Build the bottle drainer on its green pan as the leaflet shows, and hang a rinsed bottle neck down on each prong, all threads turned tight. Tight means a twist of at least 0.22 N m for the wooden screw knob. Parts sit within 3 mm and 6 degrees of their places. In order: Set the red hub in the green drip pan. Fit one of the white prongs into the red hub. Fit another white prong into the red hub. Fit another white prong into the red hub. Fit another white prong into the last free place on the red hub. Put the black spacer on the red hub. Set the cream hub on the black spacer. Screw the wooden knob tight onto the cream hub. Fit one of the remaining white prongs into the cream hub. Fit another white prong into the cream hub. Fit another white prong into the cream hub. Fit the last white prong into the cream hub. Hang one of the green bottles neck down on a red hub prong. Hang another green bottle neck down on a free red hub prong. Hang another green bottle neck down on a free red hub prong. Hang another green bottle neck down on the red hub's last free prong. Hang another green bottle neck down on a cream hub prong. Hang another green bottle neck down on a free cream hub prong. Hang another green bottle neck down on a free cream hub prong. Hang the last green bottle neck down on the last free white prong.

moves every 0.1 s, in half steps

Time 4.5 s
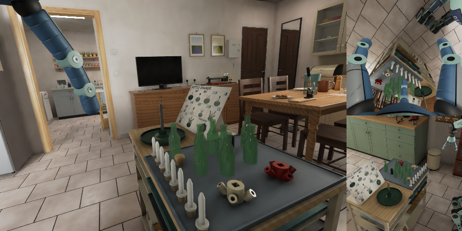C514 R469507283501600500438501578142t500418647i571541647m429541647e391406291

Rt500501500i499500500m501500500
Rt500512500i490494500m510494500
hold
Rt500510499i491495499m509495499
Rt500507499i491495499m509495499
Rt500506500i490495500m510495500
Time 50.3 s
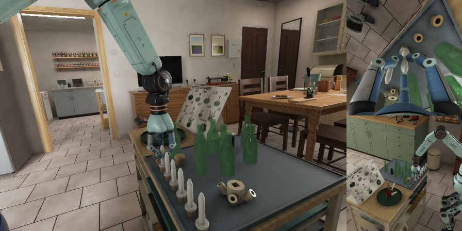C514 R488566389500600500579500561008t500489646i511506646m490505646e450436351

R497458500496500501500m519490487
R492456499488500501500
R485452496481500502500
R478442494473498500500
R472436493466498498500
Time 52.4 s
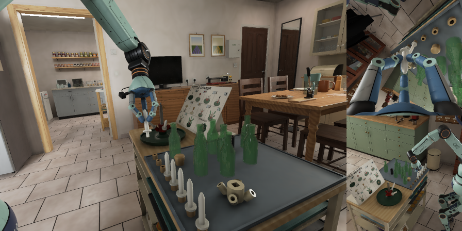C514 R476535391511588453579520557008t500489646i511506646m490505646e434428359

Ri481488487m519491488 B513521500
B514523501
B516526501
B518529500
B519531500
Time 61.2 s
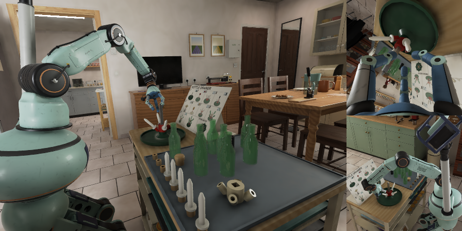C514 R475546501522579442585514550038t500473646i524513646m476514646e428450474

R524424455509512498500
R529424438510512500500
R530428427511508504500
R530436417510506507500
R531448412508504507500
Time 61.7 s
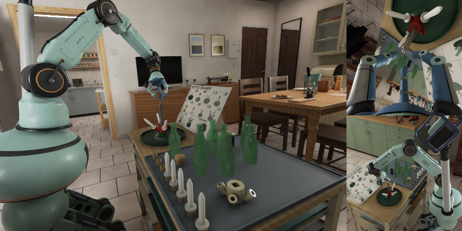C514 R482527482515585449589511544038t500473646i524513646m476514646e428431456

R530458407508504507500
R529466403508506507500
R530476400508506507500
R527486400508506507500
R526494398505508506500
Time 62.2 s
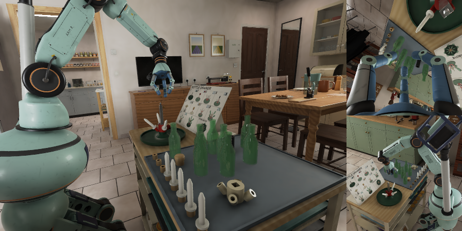C514 R490520454507589456590514541038t500473646i524513646m476514646e427420439

R525500396505508506500
R523506398505506506500
R522512396505506506500
R521518394506508505500
R519522398506508505500
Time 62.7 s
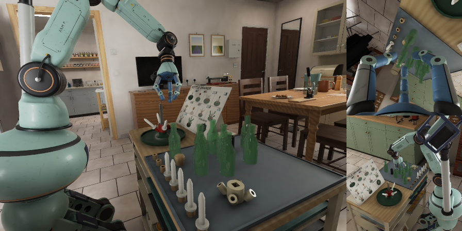C514 R496523425498592461592517535038t500473646i524513646m476514646e428418427

R517524400506506505500
R517526400505506504500
R517530400505506504500
R517532400505506504500
R517534400504506502500
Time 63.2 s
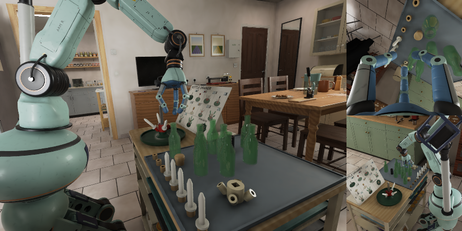C514 R500532397492594467593519531038t500473646i524513646m476514646e436420418

R515536401504506499500
R515536404504504499500
R517536402504504499500
R517536402503504498500
R515538404502502496500
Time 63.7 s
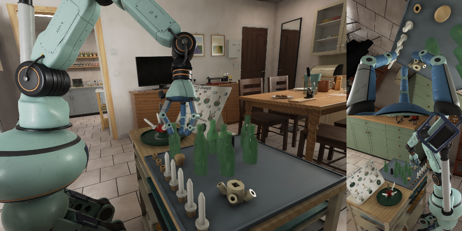C514 R505542370491596472595517527038t500473646i524513646m476514646e445426406

R515536404502502496500
R515536401502504496500
R517532412501502494500
R512528423
R507524450
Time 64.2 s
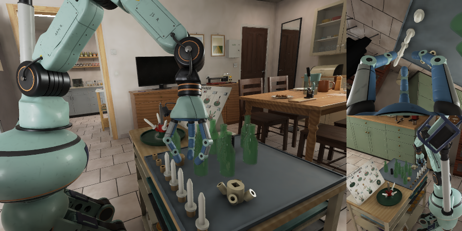C514 R508551346493596474596514526038t500473646i524513646m476514646e453434393

R502522473
R503514490
R500506497
hold
hold
R498516494
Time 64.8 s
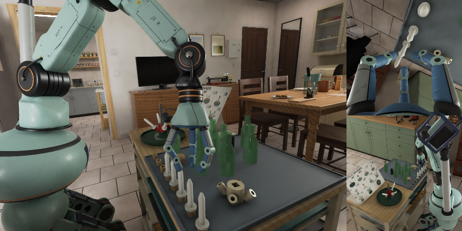C514 R509553344494596473596514526038t500473646i524513646m476514646e454436390

R499532488
R499540486
R498544487
R497538490
R498528491
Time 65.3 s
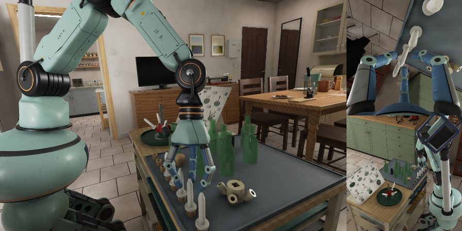C514 R508564340493596473596514526038t500473646i524513646m476514646e459442387

R500522493
R498520494
hold
hold
hold
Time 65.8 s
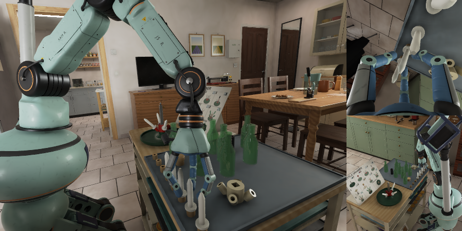C514 R508567339494596473596514526038t500473646i524513646m476514646e460444386

Rt500504500i496498500m504498500
hold
R500502500t500504500
Rt500504500i496498500m504498500
Rt500504500i496498500m504498500
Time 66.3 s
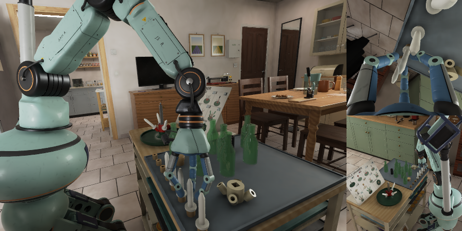C514 R508568339494596473596514526027t500479646i519511646m481511646e460445386

Rt500504500i496498500m504498500
Rt500504500i496498500m504498500
Rt500504500i496498500m504497500
Rt500504500i496498500m504497500
Rt500504500i496498500m504497500
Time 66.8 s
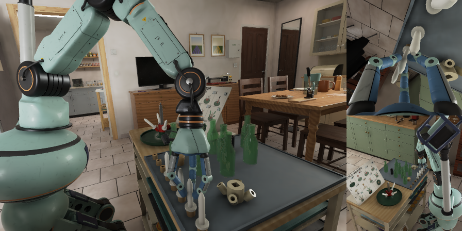C514 R508568339494596473596514526014t500485646i513508646m487508646e460445386

Rt500504500i496497500m504498500
Rt500504500i496497500m504498500
Rt500503498i495497497m505497497
R500500500t500509495i488493492m512493492
Rt500514492i481489487m519489487
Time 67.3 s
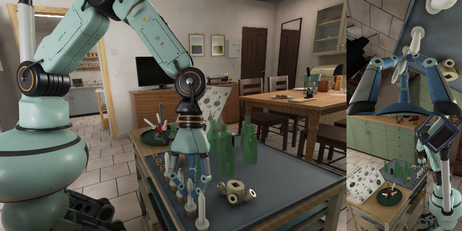C514 R508567339494596473596514526009t500487646i511506646m489506646e460444386

Rt500515492i481489487m519489487
R500490500
R500470500i482490488m518490488
R501450504499498498500
R503434510497494500500
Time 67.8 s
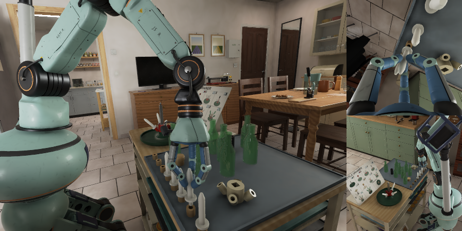C514 R508559340495596473595513528009t500488646i511506646m490506646e457441387

R504422525498486501500
R505416544501480504500
R506416561502476506500
R507424572503472508500
R509432581504470509500
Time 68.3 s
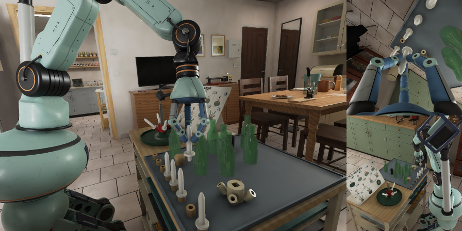C514 R509537355497596473586517548008t500488646i511506646m490506646e447428397

R511444587506468511500
R510454590508466511500
R510462593508466511500
R510470593507468512500
R509480591508468514500
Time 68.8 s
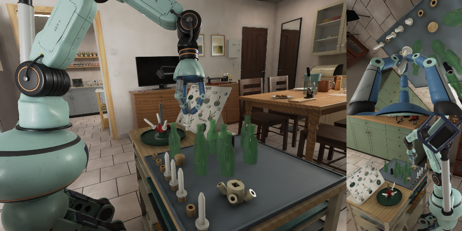C514 R512526381494597477565521573008t500488646i511506646m490506646e441423408

R507488590509466516500m517489488
R505494586509468516500
R505498586510468517500
R504502585510468517500
R503506583510468517500
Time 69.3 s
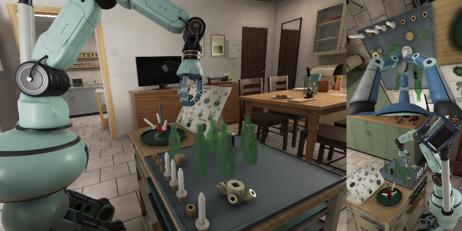C514 R513525405485597482535522591008t500488646i511506646m490506646e444425415

R503510583510468517500
R503514583510470517500
R501516582510470517500
R499518581510470517500
R497520582510470517500
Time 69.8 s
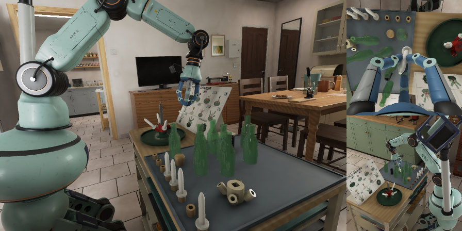C514 R513529428474595484503517599008t500488646i511506646m490506646e450433424

R495522584510468517500
R497524582512468516500
R495526584512470516500
R494530585512470516500i483489489m517489489
R493532588512468516500
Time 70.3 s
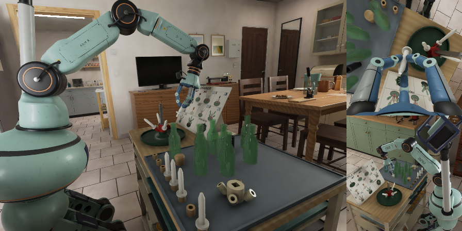C514 R511536452464592484471505596008t500488646i511506646m490506646e457444434

R492532589512468516500
R490534590512468513500
R490536593512468513500
R487536592514470512500
R484540592514470509500
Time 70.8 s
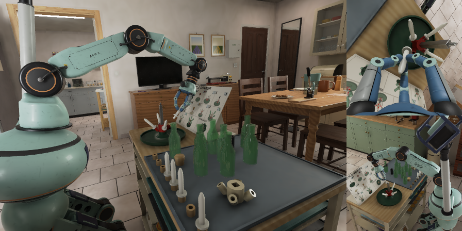C514 R508546478458589482443489582008t500488646i511506646m490506646e462462448

R485536576510474507500
R485528554509480506500
R484522529507488502500
R483520508
R486516498
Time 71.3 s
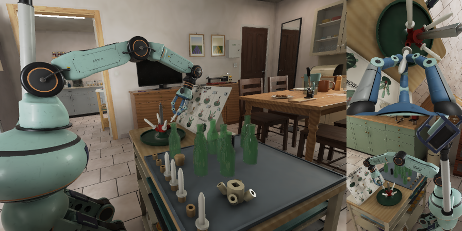C514 R503553487457588481434483573008t500488646i511506646m490506646e461471455

hold
hold
hold
R499502498
R498506497
R495508496
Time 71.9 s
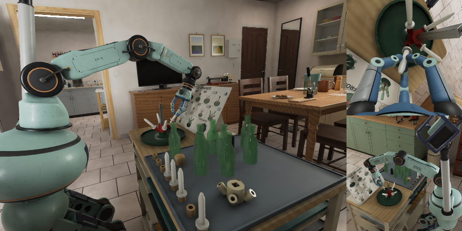C514 R503554487457589482434483573008t500488646i511506646m490506646e461470455

R495510496
R495510496
R495510496
R495508496498498501500t500515491m516489489
R495508496
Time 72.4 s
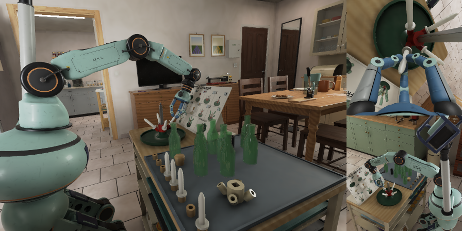C514 R501557486457588481433483573008t500488646i511506646m490506646e460469455

R493508498
R493508498
R493508498
R493508498
R493508498
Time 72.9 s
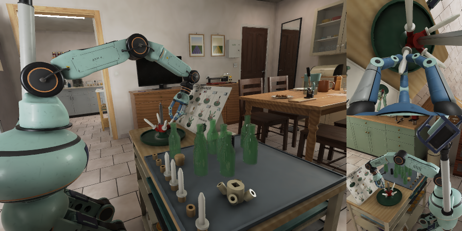C514 R499559485457588481433483572008t500488645i511506646m490506646e460468455

R493508498
R493508498
hold
hold
R500500500
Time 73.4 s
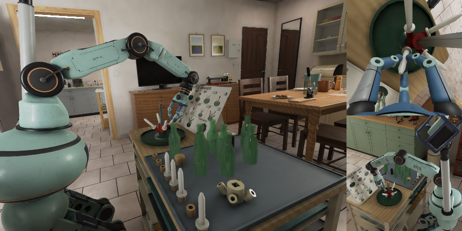C514 R498560485457588481433483572008t500488645i511506646m490506645e460467455

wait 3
Rt500513493i484490490m514490491
Rt500506497i493495496m507495496
Rt500499500i501500500m499500500
Rt500498500i502501500m498501500
Rt500496500i504502500m496502500
Rt500487500i512507500m488507500
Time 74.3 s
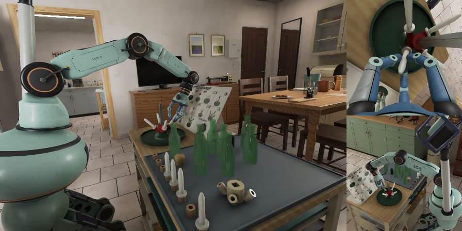C514 R498560485457588481433483572014t500485646i513507646m487507646e460467455

Rt500487500m488507500
Rt500492501m492505501
hold
hold
hold
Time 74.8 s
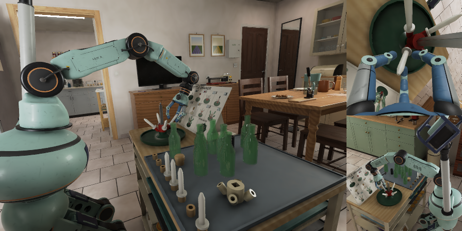C514 R498560485457588481433483572039t500473647i524514646m476513647e460467455

R505488504
R512474506
R519464508
R523458508502500499500
R532458496505494494500
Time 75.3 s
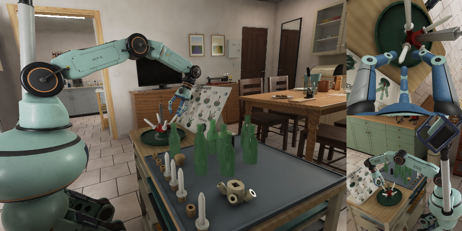C514 R503552486458589481433483572039t500473647i524514646m476513647e460468454

R545460476510488490500
R558468457515484486500
R570476440515480484500
R576482431514476482500
R574490429511476482500
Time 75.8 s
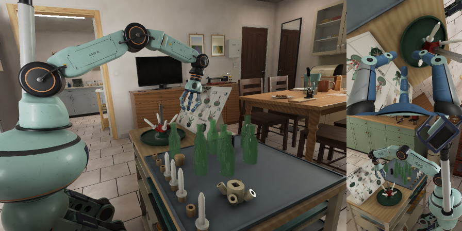C514 R521545472474596487418486556039t500473647i524514646m476513647e462461446

R570496427508474481500
R569498423507472482500
R567502420505472484500
R564506419502472483500
R563510418501474484500
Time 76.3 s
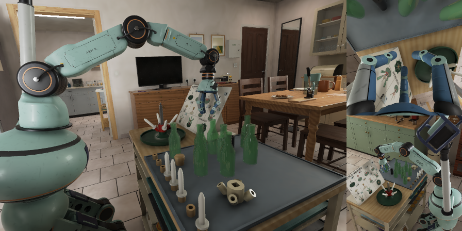C514 R541545450493599488405497532039t500473647i524514646m476513647e465458435

R557514417499476486500
R555518414498478487500
R551520412496482488500
R543524420497492490500
R534528429500502493500
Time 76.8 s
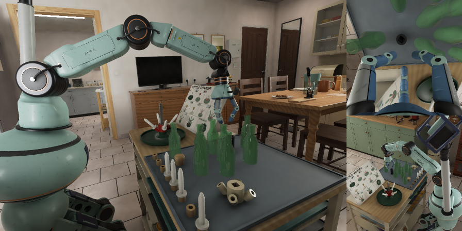C514 R555551427504599486402507518039t500473647i524514646m476513647e470461425

R524528449499504496500
R512528473
R504520489499502498500
hold
hold
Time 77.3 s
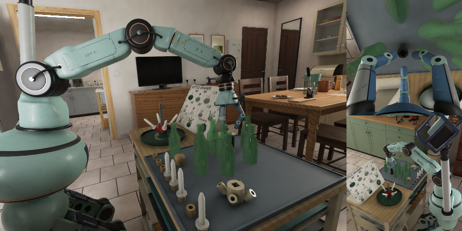C514 R557556421505599485402508520039t500473647i524514646m476513647e472465421

hold
R504520502t500496500i502502501m497502500
R508540501
R506544498500500503500t500497500i502501500
R504538495
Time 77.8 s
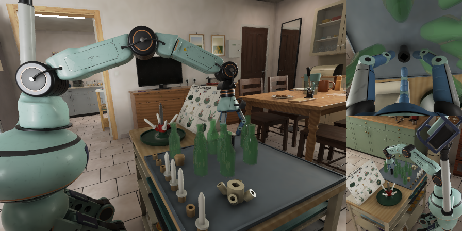C514 R558563421504599485402507520045t500469647i526515647m474515647e474471421

R502532496
R502526496
R500514497
hold
hold
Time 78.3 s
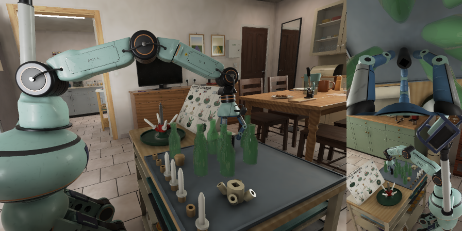C514 R558568420504599485402507520045t500469647i526515646m473515647e475475421

Rt500505500i496498500m505497500
hold
Rt500505500i496498500
Rt500505500i496498500m505497500
Rt500505500i496498500m505497500
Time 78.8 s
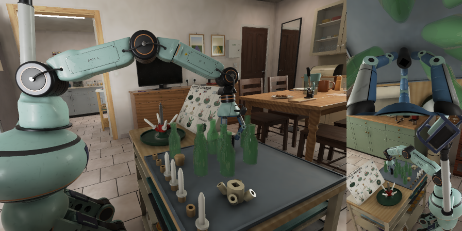C514 R558568420504599485402507520032t500476647i521512646m479512647e475475421

Rt500505500i496498500m505497500
Rt500506500i496498500m501500500
Rt500504499i497498499m505497498
Rt500509495i489493494m513492493
Rt500512493i484490491m518489490
R500490500t500512494i485491492m516490491
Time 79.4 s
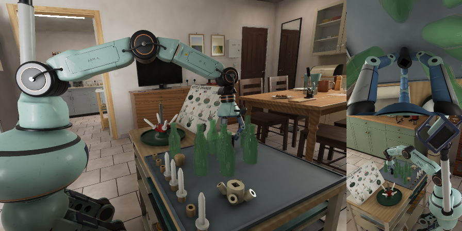C514 R558568420504599485402507520026t500480646i519511646m482511646e475475421

R500470500
R498450504500500497500
R496436511500498497500
R488424524501496494500
R479418538501492494500
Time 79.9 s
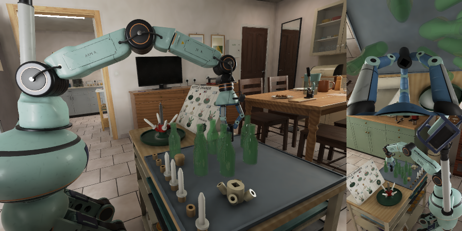C514 R557554423507599485402510519026t500480646i519511646m482510646e471463422

R466416548499490496500i485491492m517490491
R452424553500490497500i486492493m515491492
R439432556500490500500i485492492m516490491
R431442554500490503500t500514494i482490491m518489490
R425450554500490503500t500516492i481489489m521488488
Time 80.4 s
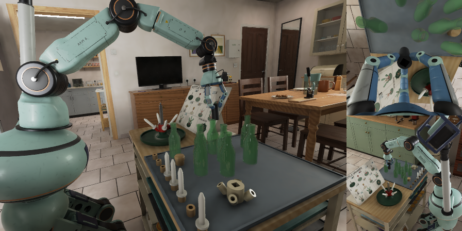C514 R543534437511598486401513509026t500480646i518511646m482510646e457442428

R421456555501490504500t500517492i480489488m522487487
R418462554501488504500
R415466554501486504500i480489489
R414470552501486504500
R412472553501484504500
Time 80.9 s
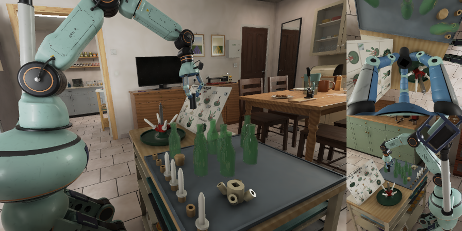C514 R520523452511599488401511497025t500480646i518511645m482510646e440426432

R414474555501484504500
R415476557501482504500
R414480555501482504500
R414480555501482504500
R412480556501478504500
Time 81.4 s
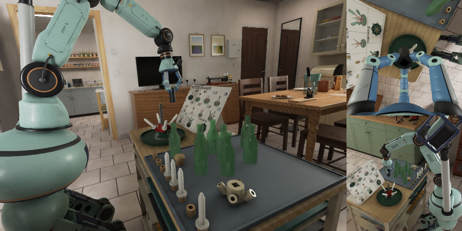C514 R496517468511599490402508480025t500480646i518511645m482510646e424417432

R416484555501476504500
R426488551502480503500
R437492542502482503500
R456500528501488504500
R478512514501494504500
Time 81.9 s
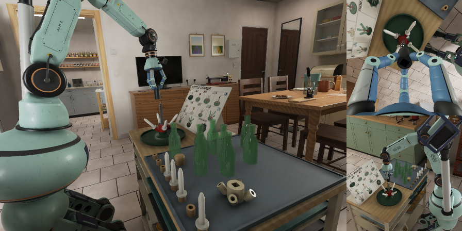C514 R477514480510599493407507463025t500480646i518511645m482510646e415413432

R494514505t500514494i483490492m519489490
R498508501t500511495i486492493m515491492
hold
Ri486492493
hold
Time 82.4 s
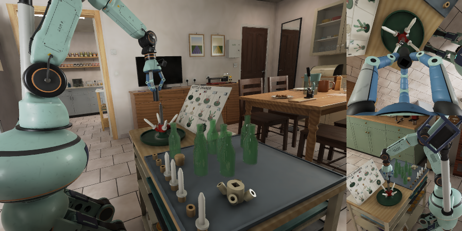C514 R476516481509599493408506462026t500480646i518511646m482510646e416413432

R507502500500500503500
R518508497497500510500
R524514495495500514500
R525518496497500512500
R518520497498500507500
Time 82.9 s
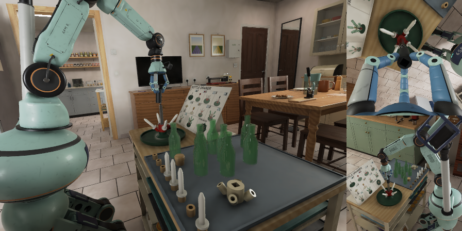C514 R481520480500600491407496462025t500480646i518511646m482510646e422417436

R506522498
R500524500498500501500t500513495i484491492m517489491
R502520499t500514494i481490491m519488490
Rt500511495i486492493m515491492
hold
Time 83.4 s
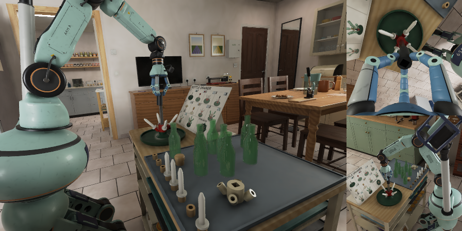C514 R482523479499599490408495462026t500480646i518511646m482510646e424419437

Rt500512495
Rm515491493
R498500501
R498504501
R500510500
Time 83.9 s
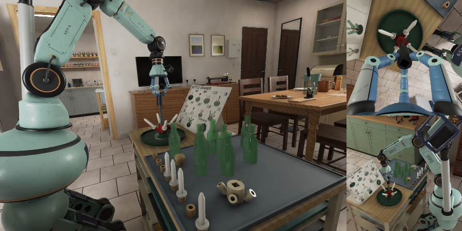C514 R481523480499599490408495462026t500480646i518511646m482510646e424419437

R500512500
R500500500t500513495i484491492m517489491
Rt500513494i482490491m518488490
Rt500514494
hold
hold
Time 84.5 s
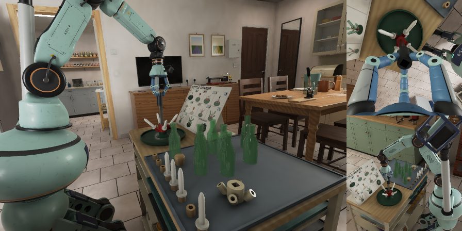C514 R481523480499599490408496462025t500480646i518511646m482510646e424419437

hold
R500496500t500511495i486492493m515491492
R500492500
hold
R500496500
hold
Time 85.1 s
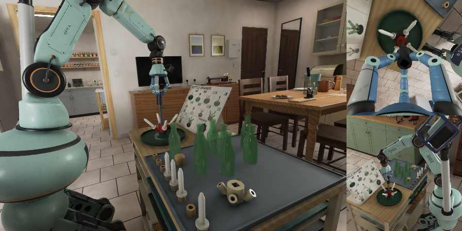C514 R481522480499599490407495462026t500480646i518511646m482510646e424418437

hold
R500502500502500499500
R500504500505502494500
R499504498510504490500
R497506500507502492500
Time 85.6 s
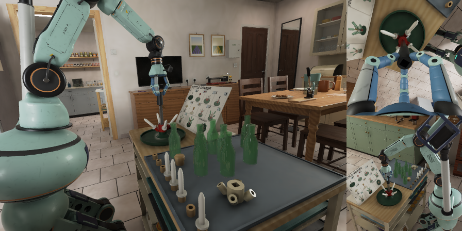C514 R481523480503600494407501464026t500480646i518511646m482510646e422417435

R499510498
R500512500502500499500
R500510500503502498500
R500510500
R500508500
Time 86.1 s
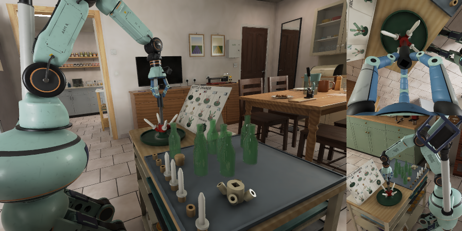C514 R481526479506600496407504464026t500480646i518511646m482510646e422417435

hold
hold
R498520501
R498544501
R501560502
